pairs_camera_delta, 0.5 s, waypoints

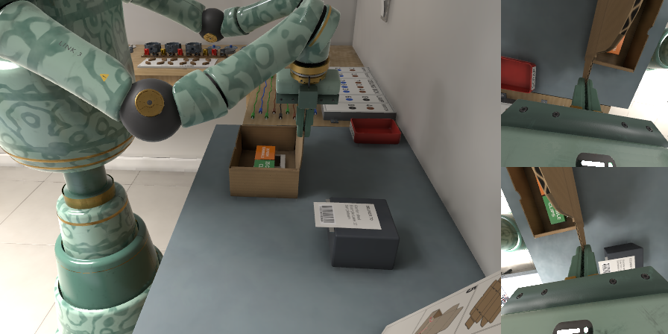R 105 -74 773, 2 74 67, 100 3 -7, 3. L 131 -231 1043, -2 95 32, -100 -4 7, 2. Base. Camera 518, -2 -87 -50

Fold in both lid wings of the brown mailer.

R: position x=-6 y=+3 z=+4 rotation rx=+0.1 ry=+5.4 rz=+2.7 grip=-3 | L: position x=-7 y=+6 z=+1 rotation rx=-0.1 ry=-5.9 rz=-3.8 grip=-2 | base forward=+0 left=+0 turn_left=+0.0
